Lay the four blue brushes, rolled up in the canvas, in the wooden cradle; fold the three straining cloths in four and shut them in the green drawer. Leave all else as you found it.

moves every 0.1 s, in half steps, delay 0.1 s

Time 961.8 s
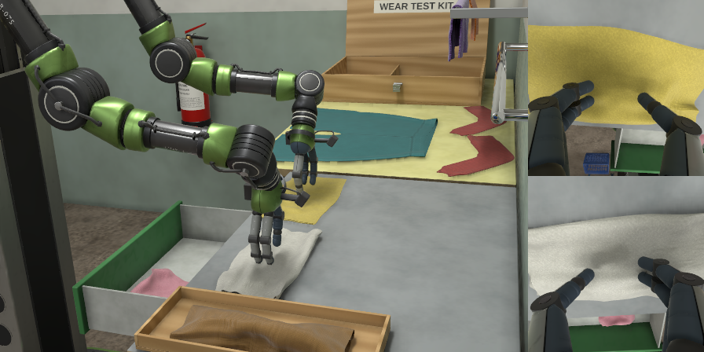C520 R497642542500600500466501406059t500461646i512537646m488538646e409562545 L519641628500600500467500406059t500539645i512462647m488462647e441565655

R497514499 L502518499
R500510500 L500512500
hold
R498502501
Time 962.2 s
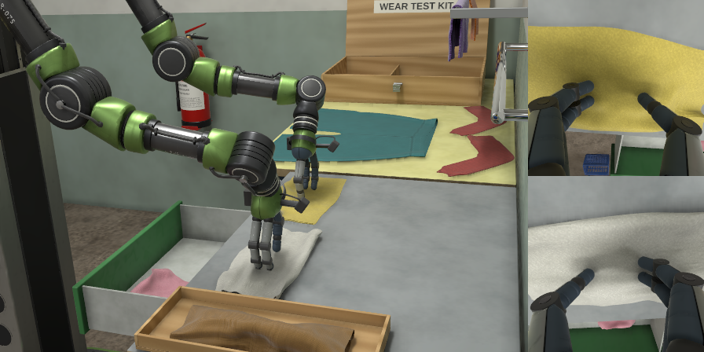C520 R497645542500600500466501406059t500461646i512537646m488538646e410562545 L520645628500600500467500406059t500539645i512462647m488462647e443564655

L498500501
hold
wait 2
R497500499 L497500499
R497502499 L497504499
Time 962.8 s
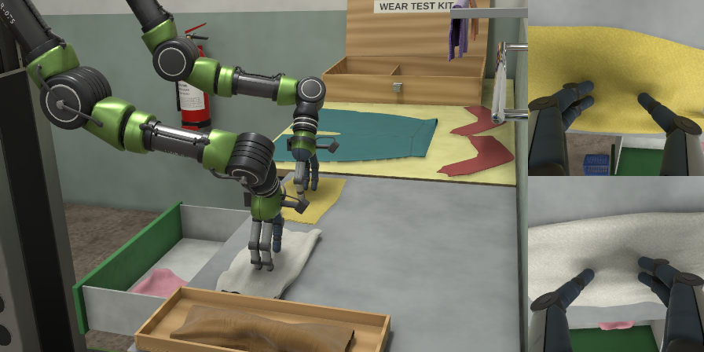C520 R497645542501600500466501406059t500461646i512537646m488538646e410562545 L520645628500600500467500406059t500539645i512462647m488462647e443564655

R498506501 L497506499
R498508501 L498508501
R498508501 L498508501
R498506501 L498508501
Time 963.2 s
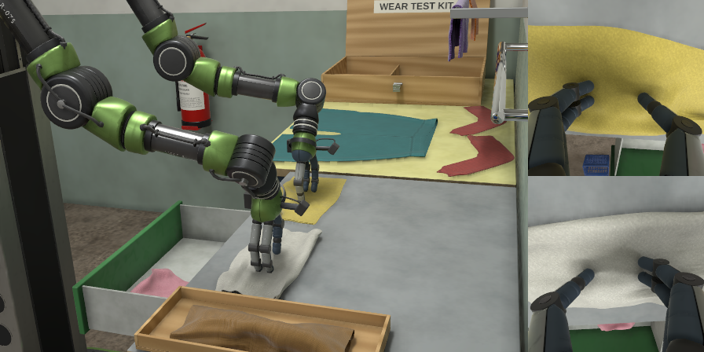C520 R497646542500600500466501406059t500461646i512538646m488538646e411561545 L520646628500600500467500406059t500539645i512462647m488462647e443564655

R498508501 L498508501
Lm500499500
hold
Ri500501501
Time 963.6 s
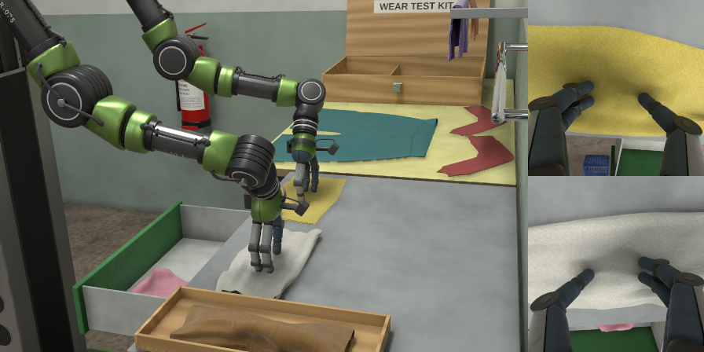C520 R497646542500600500466500406059t500461646i512538646m488538646e412561544 L520646628501600500467500406059t500539645i512463646m488463646e444563655

hold
Rm500500501
Rt500504500i500496501m500496501 Lt500496500i500504500m500503500
Rt500505500i500495500m500495500 Lt500495500i500505500m500505500
Rt500505500m500495500
R496506501501498502500t500505500i500495500m500495500 Lt500495500i500505500m500505500
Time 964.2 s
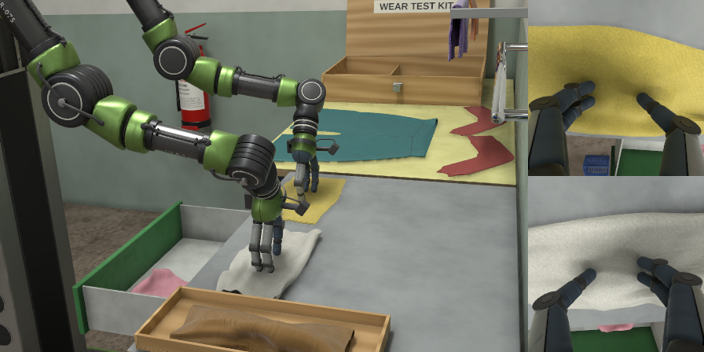C520 R497646542500600499466500406054t500465646i512536646m488536646e412561545 L520646628501600500467500406054t500537645i512465646m488465646e444563655

Rt500505500i500495500 Lt500495500i500505500
Rt500505500m500495500 L496506499m500504500
Rt500505500i500495500m500496500 Lt500496501i500504501m500504501
Rt500505500m500496500 Lt500496501i500504501m500504501
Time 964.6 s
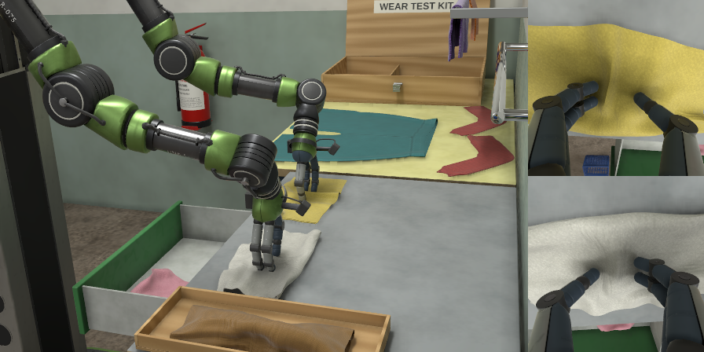C520 R497646542500600499467499406045t500469646i512532646m488532646e412561544 L520646628501600500467500406047t500533645i512469646m488468646e444563655

Rt500505500i500496500m500496500 Lt500495500i500504500m500504500
Rt500505500i500496500m500496500 Lt500494500i500505500m500505500
Rt500505500i500496500m500496500 L496506501t500494500i500505500m500505500
R496508501t500505500i500496500m500496500 Lt500495500i500505500
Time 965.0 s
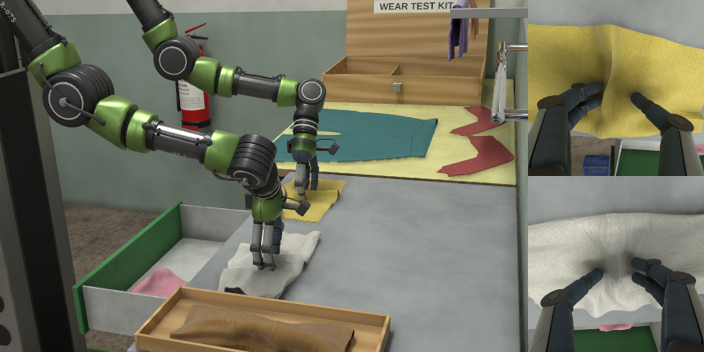C520 R497646542500600500467500406036t500475645i512528646m488528646e412561544 L520646628501600500467500406038t500528646i512473646m488473646e444563655

Rt500505500i500496500m500496500 Lt500495500i500505500m500505500
R496506501t500505500i500496500m500496500 Lt500495500i500505500m500505500
Rt500505500i500496500m500496500 L496508501t500495500i500505500
Rt500504500i500496500m500496500 L496508501502500499500t500495500i500504500m500504500
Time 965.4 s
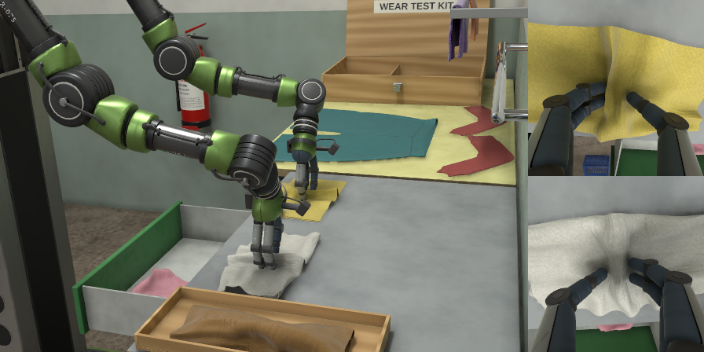C520 R497646542500600500467500406027t500480645i512524646m488524646e412561544 L520646628500600499467500406027t500523645i512479646m488478646e444563655

Rt500504501i500496501m500496501 L496506501t500495500i500504500m500504500
Rt500504501m500496501 Lt500498500i500505500m500504500
R496508499t500505500i500496500m500496500 Lt500501500m500504500
R496508499t500506500i500495500m500495500 Li500505500m500504500
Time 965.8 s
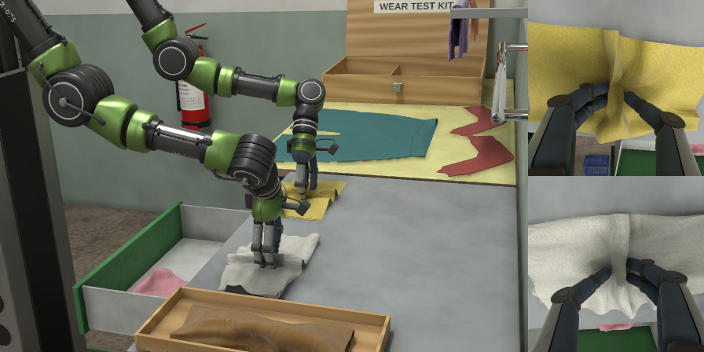C520 R497646542500600500467500406018t500485646i512520647m488520647e412561544 L520646628501600500467500406020t500519645i512482647m488481646e444563655

Rt500506500i500495500m500495500 Li500505500m500504500
R496506501t500505500i500496500m500496500 Li500505500m500504500
Rt500505500i500496500m500495500 L496508499i500505500m500504500
Rt500505500i500495500m500495500 Li500505500m500504500
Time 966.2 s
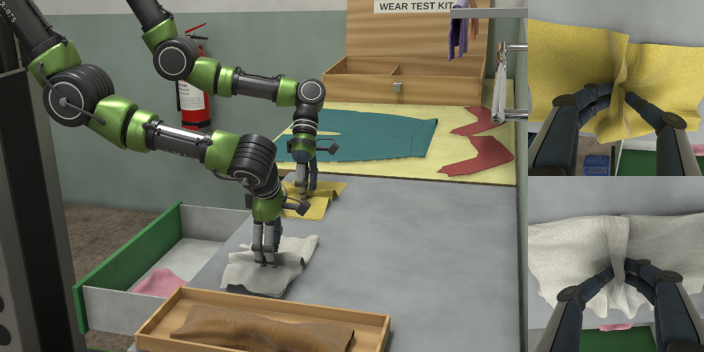C520 R497646542500600500467500406008t500491646i512516646m488517647e412561544 L520646628501600500467500406017t500520645i512487647m488486646e444563655

Rt500501500m500495500 Li500505500m500504500
Ri500495500m500494500 L496506501i500505500m500504500
Ri500494500m500494500 Li500505500m500504500
Rm500499499 Li500505500m500504500
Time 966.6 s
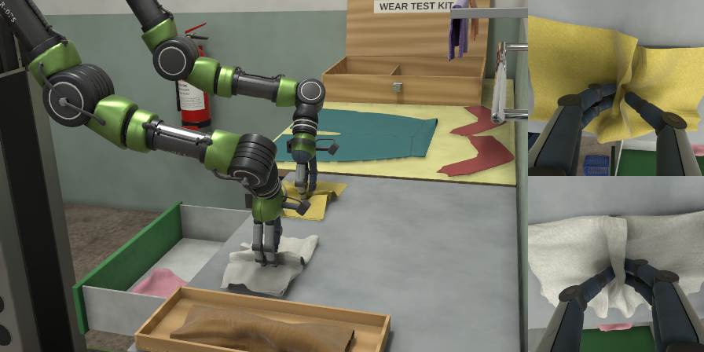C520 R497646542500600500467500406004t500492646i512513647m488514647e412561544 L520646628501600500467500406012t500520645i512492647m488490646e444563655

Ri500494499 Li500505500m500504500
Rt500502499i500498499m500498499 L496508499i500505500m500505500
Rt500510496i500492497m500491498 Li500505500m500505500
Rt500517491i500486494m500485495 Lm500505500
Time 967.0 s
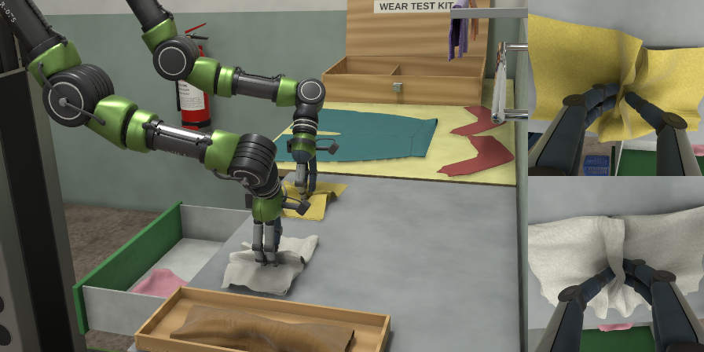C520 R497646542500600499467500406003t500492646i512511647m488513647e412561544 L520646628501600500467500406009t500521645i512496647m488494647e444563655

R496506499t500522487i500481491m500481492 Lm500505500
R496506499 Lt500496499i500504498m500503499
Ri500482492 L496508499t500487496i500510495m500508496
Lt500480492i500515492m500514492
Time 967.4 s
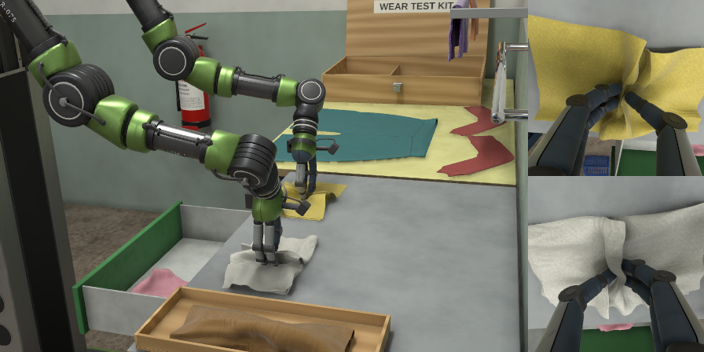C520 R497646542500600500467500406000t500494645i512510646m488510646e412561544 L520646628501600500467500406004t500520645i512500646m488498646e444563655

Lt500479491i500516491m500515492
Lm500514492
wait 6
R496492499 L496494501
R496480499 L496480499
R496460499 L496460499
